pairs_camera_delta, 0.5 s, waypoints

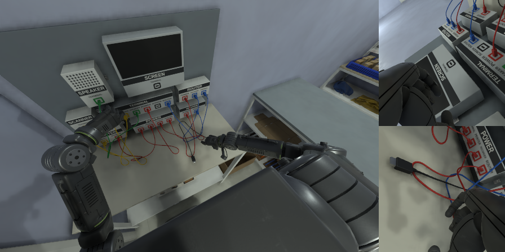R 123 126 772, 9 44 89, -91 -34 25, 30, tips 13 10 91, 13 69 91, 5 36 62, -8 34 56, -18 33 50. L -294 -50 465, -46 -58 67, -88 37 -29, 14, tips 14 -21 90, 14 -58 91, 5 -37 62, -8 -34 55, -18 -33 50. Base. Head -25 52. Camera 1576, 0 -61 -79

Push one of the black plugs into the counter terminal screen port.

R: position x=-61 y=+40 z=-24 rotation rx=-6.1 ry=+16.2 rz=+30.8 thumb thumb_x=+0 thumb_y=+0 thumb_z=+0 index index_x=+0 index_y=+0 index_z=+0 middle middle_x=+0 middle_y=+0 middle_z=+0 ring ring_x=+0 ring_y=-1 ring_z=-1 little little_x=+0 little_y=+0 little_z=+0 | L: position x=+0 y=+0 z=+0 grip=+1 thumb thumb_x=+0 thumb_y=+0 thumb_z=+0 index index_x=+0 index_y=+0 index_z=+0 middle middle_x=+0 middle_y=+0 middle_z=+0 ring ring_x=+0 ring_y=-1 ring_z=-1 little little_x=+0 little_y=+0 little_z=+0 | base forward=+0 left=+0 turn_left=+0.0
